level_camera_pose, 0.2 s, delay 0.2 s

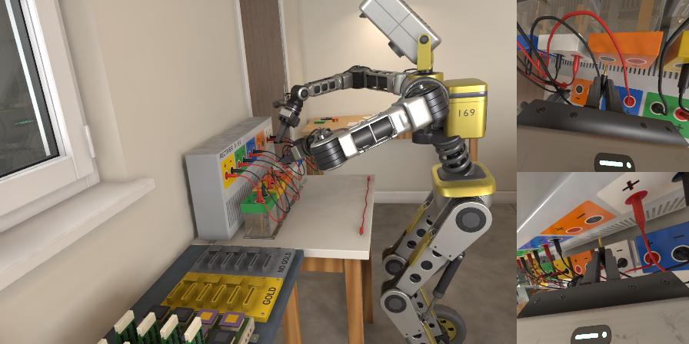R 43 361 1633, -51 83 -22, 31 41 86, 11. L 58 410 1486, -65 46 60, -69 -3 -72, 11. Base. Camera 579, -3 29 96, 99 11 0
R511590658449583478531541586011 L515603621435546560431497428011 B500500500

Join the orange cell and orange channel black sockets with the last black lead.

R505591660449582475526542587000 L511604624433542561433500426000
